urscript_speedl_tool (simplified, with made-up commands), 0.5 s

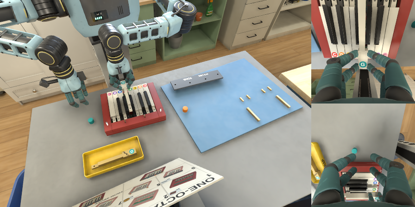R -316 514 436, 0 100 0, -29 0 96, 31, tips 19 -24 131, 19 24 131, -19 24 131, -19 -23 131. L -163 534 530, 0 100 1, -96 0 -28, 15, tips 19 15 130, 19 -16 131, -19 -16 131, -19 15 131. Base. Camera 630, -4 79 62, 100 5 0

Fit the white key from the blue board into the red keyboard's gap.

right: speedl(in_tool([0.001, 0.000, 0.000, 0.00, 0.00, 0.00]), a=5)
right: rq_move(182)
right: set_thumb([0.000, 0.000, 0.000])
right: set_index([0.000, 0.000, 0.000])
right: set_middle([0.000, 0.000, 0.000])
right: set_ring([0.000, 0.000, 0.000])
left: speedl(in_tool([0.001, 0.004, 0.046, 0.00, -0.15, 0.01]), a=5)
left: rq_move(254)
left: set_thumb([0.000, 0.000, 0.000])
left: set_index([0.000, 0.000, 0.000])
left: set_middle([0.000, 0.000, 0.000])
left: set_ring([0.000, 0.000, 0.000])
set_base([0.000, 0.000, 0.000])
